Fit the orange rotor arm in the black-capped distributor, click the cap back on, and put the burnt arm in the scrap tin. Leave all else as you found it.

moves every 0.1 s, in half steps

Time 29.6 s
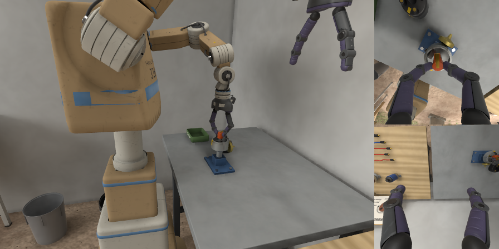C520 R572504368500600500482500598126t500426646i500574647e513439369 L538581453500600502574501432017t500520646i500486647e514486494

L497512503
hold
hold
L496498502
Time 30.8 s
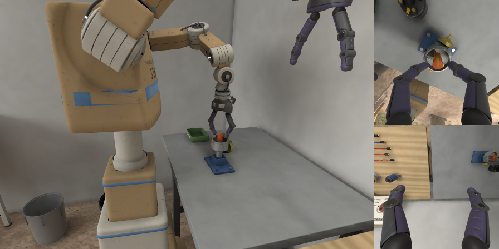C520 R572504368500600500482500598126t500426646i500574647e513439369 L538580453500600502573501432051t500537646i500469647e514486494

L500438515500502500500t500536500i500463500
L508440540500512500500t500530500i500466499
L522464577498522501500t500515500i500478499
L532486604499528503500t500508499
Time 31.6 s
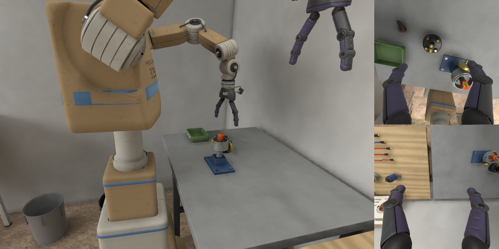C520 R572504368500600500482500598126t500426646i500574647e513439369 L549578485500600500548500412125t500572646i500430647e511479515

L510580537500512500500
L505574522502508499500
L501556513501506497500
L499536507e503538501
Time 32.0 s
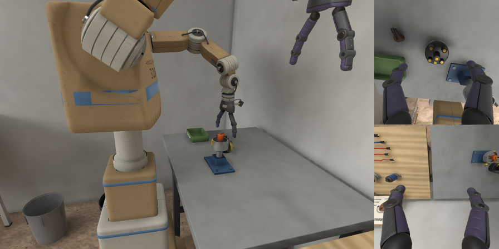C520 R572504368500600500482500598126t500426646i500574647e513439369 L550593490500600500542500409124t500571646i500430647e513490515

L498514505
hold
hold
L497498499
L497504499t500488500i500512500
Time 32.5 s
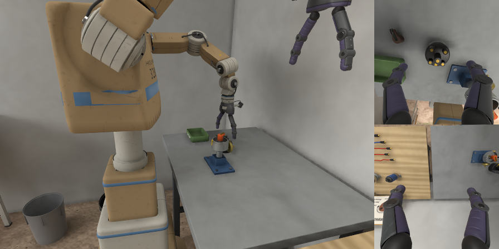C520 R572504368500600500482500598126t500426646i500574647e513439369 L551594490500600500542500409124t500571646i500430647e512492516

L496514502
L497528503t500490500i500511500
L498542505t500494500i500511500
L497550503t500495500i500511500e500548489
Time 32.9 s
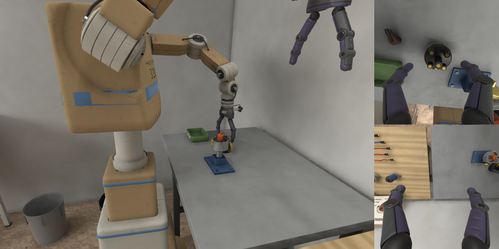C520 R572504368500600500482500598126t500426646i500574647e513439369 L551600491500600500542500409098t500558646i500443647e513497515

L497548503t500495500i500511500e498552490
L496538502t500494500i500511500
L496528500t500493500i500511500
L496516500t500492500i500511500
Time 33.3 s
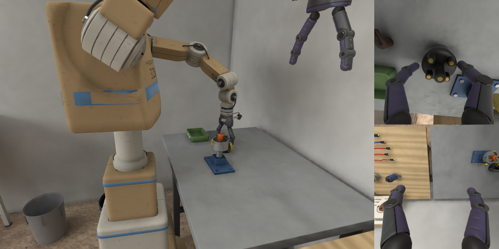C520 R572504368500600500482500598126t500426646i500574647e513439369 L551610491500600500542500409077t500551647i500457647e512506513

Lt500492500i500505500
Lt500503500i500501500
Lt500491500i500518497
L498488501t500478497i500536489
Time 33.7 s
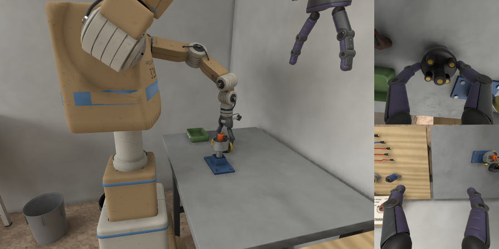C520 R572504368500600500482500598126t500426646i500574647e513439369 L550610491500600500542500409068t500548647i500463647e512506513

L498468501t500466493i500546482
L498436501i500544483
L496404500t500464492i500547481
L495384498
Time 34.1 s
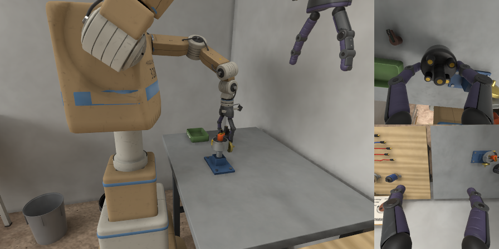C520 R572504368500600500482500598126t500426646i500574647e513439369 L551598491501600500542500409066t500546646i500463646e512497517

L495376493
L490380476
L480392450e496428476
L471418423e501442456
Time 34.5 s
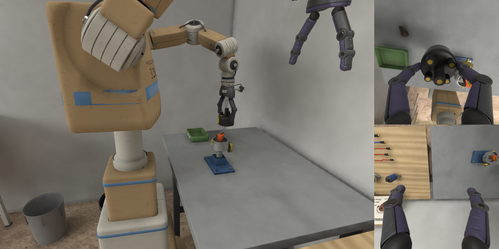C520 R572504368500600500482500598126t500426646i500574647e513439369 L548571484501600500542499409066t500546646i500463646e511481518

L464450400
L458478387
L458494387
L464504407
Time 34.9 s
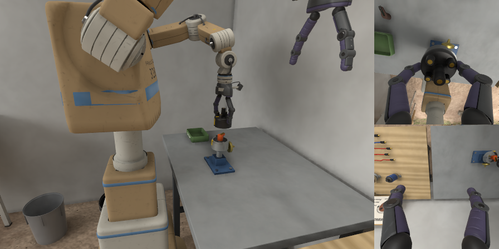C520 R572504368500600500482500598126t500426646i500574647e513439369 L541567463501600501542500409066t500546646i500463646e512477504

L475516437
L486518467
hold
L496500502
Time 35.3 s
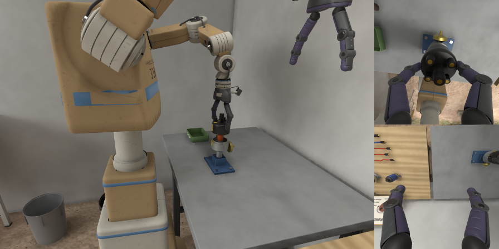C520 R572504368500600500482500598126t500426646i500574647e513439369 L538571454500600500542500409066t500546646i500463646e513479497

hold
hold
L496510502
L496522502
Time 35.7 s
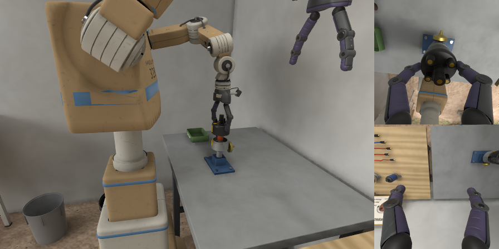C520 R572504368500600500482500598126t500426646i500574647e513439369 L538572454500600500542500409066t500546646i500463646e514480497

L496526502
L496524502
L496518502
L496512502
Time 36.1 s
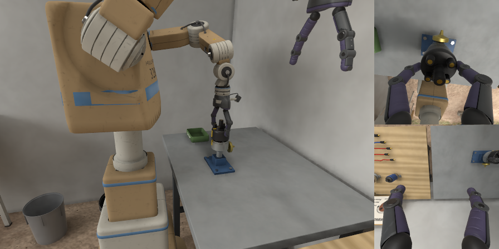C520 R572504368500600500482500598126t500426646i500574647e513439369 L538578454500600500542500409066t500546646i500463646e514484496

L496510502
L496510502
L499510503
L499510503
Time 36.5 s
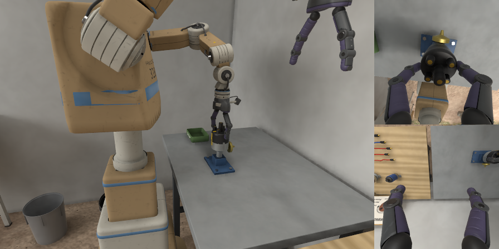C520 R572504368500600500482500598126t500426646i500574647e513439369 L538581454500600500542500409066t500546646i500463646e514486496

L496510502
L496512502
L496516502
hold
L494508502
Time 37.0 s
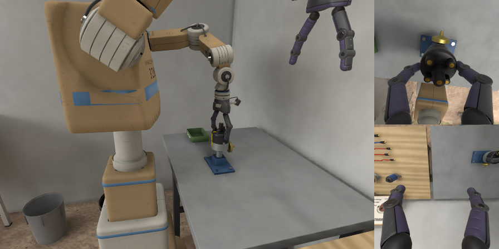C520 R572504368500600500482500598126t500426646i500574647e513439369 L538581454501600500542500409066t500545646i500463646e515487496

L494502502
L494496502
L494492502
L494492502
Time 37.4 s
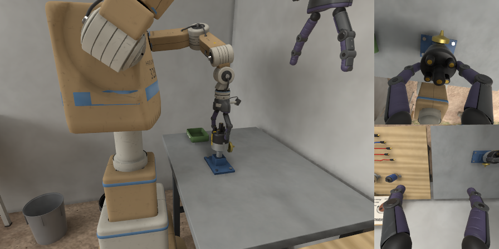C520 R572504368500600500482500598126t500426646i500574647e513439369 L538581454500600500542500409066t500546646i500463646e514486496

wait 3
Lt500474496i500538488
Lt500491500i500514498
Lt500501500i500499500
Lt500503500i500497500
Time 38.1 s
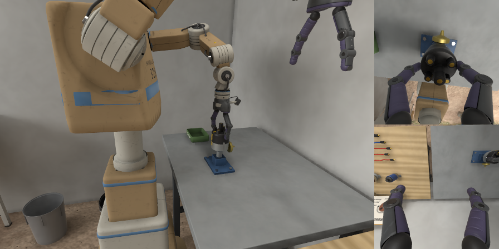C520 R572504368500600500482500598126t500426646i500574647e513439369 L538581454500600500542500409069t500548646i500462647e514486496

Lt500504500i500495500
Lt500509500i500485500
Lt500509500
Lt500502500i500491500
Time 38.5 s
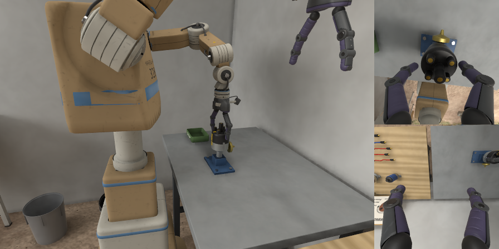C520 R572504368500600500482500598126t500426646i500574647e513439369 L537580454500600500542500409089t500556646i500450647e514486496

Lt500497500
hold
L496494502t500497500
L496476502t500499500
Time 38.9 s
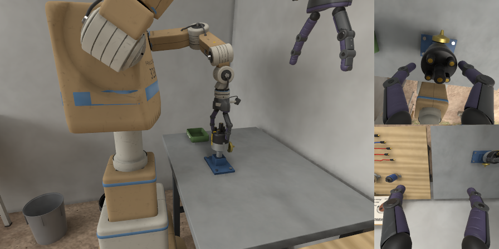C520 R572504368500600500482500598126t500426646i500574647e513439369 L537580454500600500542500409089t500553646i500448647e514486496

L497452503
L499422509
L501404522e483428516
L506426560500498500500e479432542
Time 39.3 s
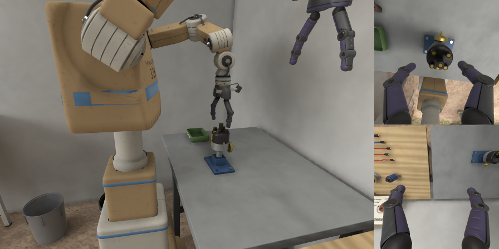C520 R572504368500600500482500598126t500426646i500574647e513439369 L538568455501600500542500409088t500553646i500448647e512475499

L513462601500496500500e481462571
L516498619501494502500e485496582
L517524621501494502500
L516546608500496500500
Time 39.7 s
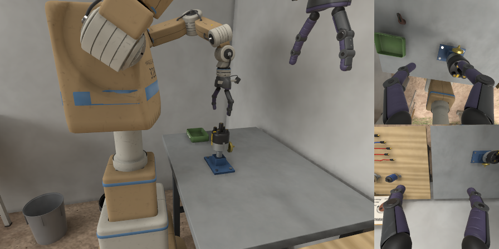C520 R572504368500600500482500598126t500426646i500574647e513439369 L542564479500600500546500411088t500553646i500448647e509471516

L514562603500496500500
L512570599500496500500
L513574597502496499500
L513576597502496499500
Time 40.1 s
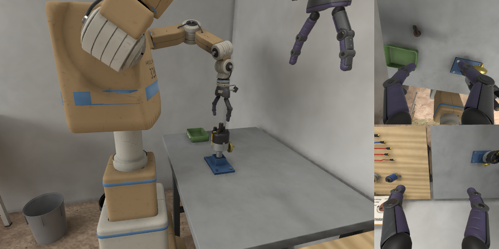C520 R572504368500600500482500598126t500426646i500574647e513439369 L546579501500600500548500412088t500553646i500448647e507481528

L514576594501496497500e494562531
L512580584499496498500e495574524
L510582568e499580509
L504572544501498497500
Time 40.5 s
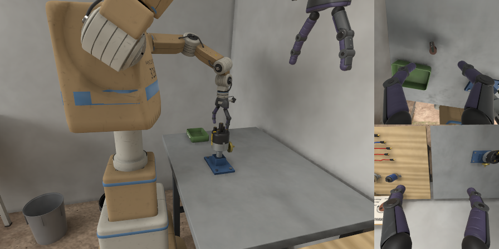C520 R572504368500600500482500598126t500426646i500574647e513439369 L549594517499600499550500414088t500553646i500448647e506496533

L500550515
L498526501
hold
hold
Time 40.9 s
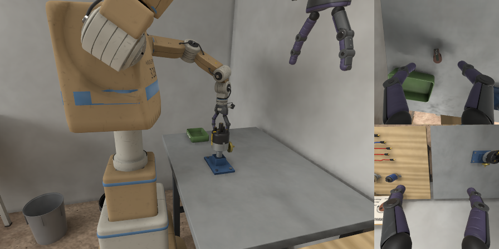C520 R572504368500600500482500598126t500426646i500574647e513439369 L549604521500600500551500414088t500553646i500448647e506501533

hold
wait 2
L499496498
L498496496
hold
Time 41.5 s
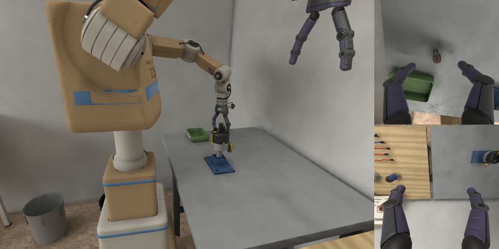C520 R572504368500600500482500598126t500426646i500574647e513439369 L550604521500600500551500414088t500553646i500448647e506501532

hold
hold
L497502499t500489500i500511500
L497510499
L497520499t500490500i500511500
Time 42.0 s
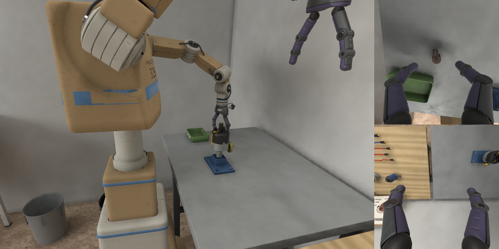C520 R572504368500600500482500598126t500426646i500574647e513439369 L550605521500600500551500414078t500548646i500452647e506502532

L497526499t500495500i500512500
L497524499t500496500i500512500
L497520499t500496500i500512500
L496516500t500489500i500512500
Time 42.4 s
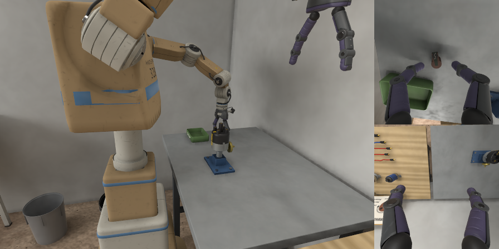C520 R572504368500600500482500598126t500426646i500574647e513439369 L550611521500600500551500414054t500539646i500468647e506507530

L497510499t500488500i500513500
L497504499t500488500i500513500
Lt500488500i500512500
Lt500488500i500506500
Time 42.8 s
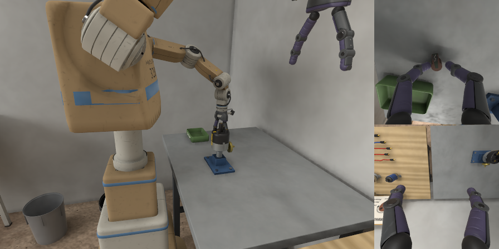C520 R572504368500600500482500598126t500426646i500574647e513439369 L550613521500600500551500414026t500525646i500482647e506508529

Lt500497499i500505498
Lt500489495i500520491
L497494499t500479490i500535481
L497484499t500471485i500540474e500502500
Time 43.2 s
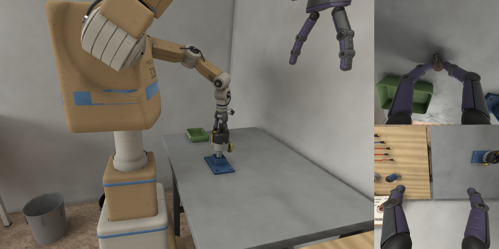C520 R572504368500600500482500598126t500426646i500574647e513439369 L550613521500600500551500414016t500520645i500487646e506508529

L496468500e499492509
L489446500t500471485i500539475
L478428501501504502500
L443436509501510502500
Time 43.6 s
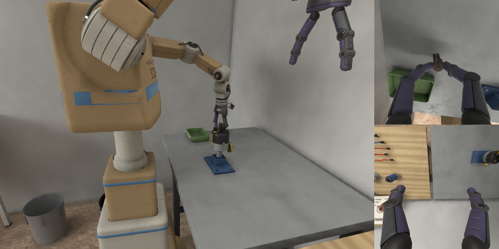C520 R572504368500600500482500598126t500426646i500574647e513439369 L548603521501600500550500413015t500519645i500487646e504501535

L405460517501518502500
L385480521498522501500
L382498520498522501500
L402526516499518503500
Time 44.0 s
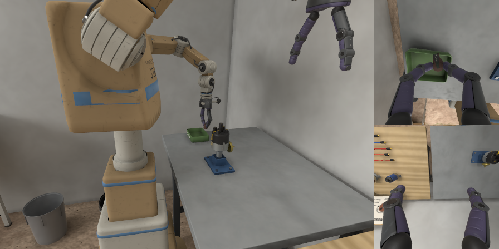C520 R572504368500600500482500598126t500426646i500574647e513439369 L526598525501600500537500407015t500519645i500487646e490496552

L433548511499514503500
L463554505
L487548499
L497534499
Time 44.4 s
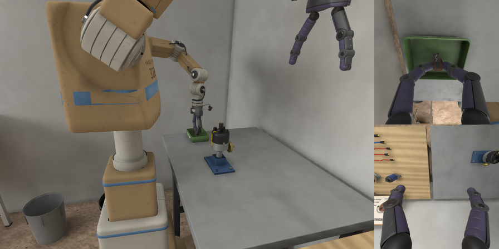C520 R572504368500600500482500598126t500426646i500574647e513439369 L517609527500600500531500405015t500519645i500487646e487502554

L497520499e502524495
L497510497e497518499
hold
hold
